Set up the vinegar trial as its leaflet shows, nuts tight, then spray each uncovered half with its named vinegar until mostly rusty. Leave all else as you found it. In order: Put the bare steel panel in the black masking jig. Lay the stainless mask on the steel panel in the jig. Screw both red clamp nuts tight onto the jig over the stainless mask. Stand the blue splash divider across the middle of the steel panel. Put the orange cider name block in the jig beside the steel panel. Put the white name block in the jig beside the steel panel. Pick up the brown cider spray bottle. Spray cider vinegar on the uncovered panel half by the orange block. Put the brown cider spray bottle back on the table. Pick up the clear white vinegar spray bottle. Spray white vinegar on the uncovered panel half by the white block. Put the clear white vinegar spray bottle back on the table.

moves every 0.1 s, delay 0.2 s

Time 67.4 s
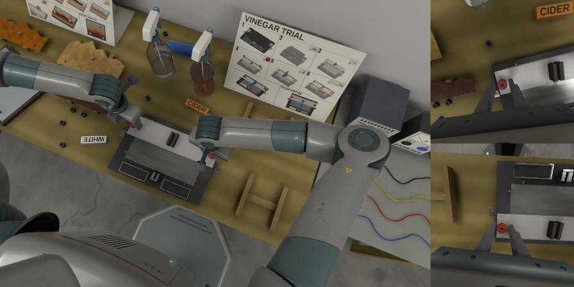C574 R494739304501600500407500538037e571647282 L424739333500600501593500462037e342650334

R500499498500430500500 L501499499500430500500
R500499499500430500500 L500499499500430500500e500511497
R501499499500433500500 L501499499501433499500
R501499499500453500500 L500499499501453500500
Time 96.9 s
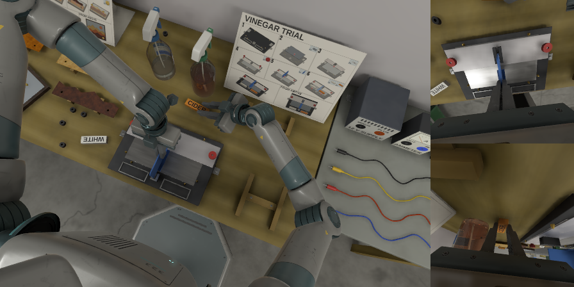C574 R484743349433564536452500412024e566705248 L452726302492598481593500462003e395616350

hold
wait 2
L500500499
L500502499
L500505499
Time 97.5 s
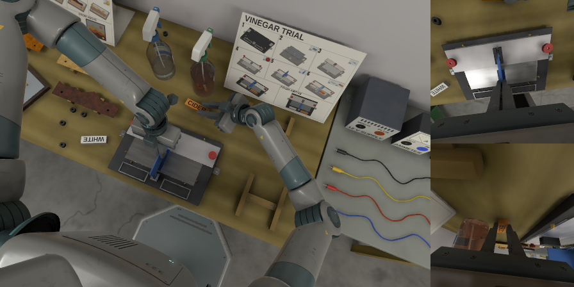C574 R484743349433564536452500412024e566705248 L452726302492598481593500462003e395616350

L500506499
L499506499
L499506500
L499506499
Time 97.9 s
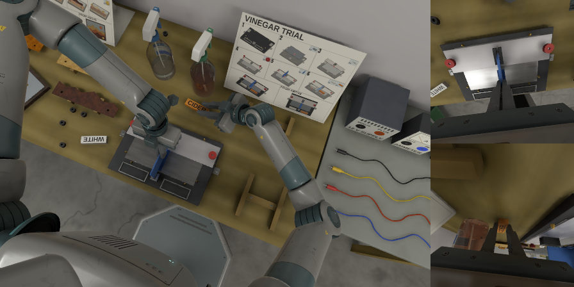C574 R484743349433564536452500412024e566705248 L453728302492598481593500462003e395617350

L500506499
L500506499
L500506499
L500506499
